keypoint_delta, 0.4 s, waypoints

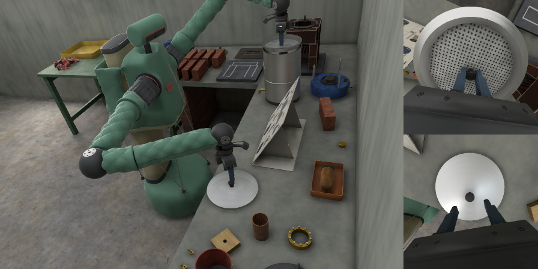R -34 895 929, 1 100 0, 27 0 -96, 60. L 343 645 1652, 0 100 1, 27 -1 96, 21. Camera 1002, -10 58 80, 99 17 0

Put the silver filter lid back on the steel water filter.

R502500502 L500500504495501479506500519
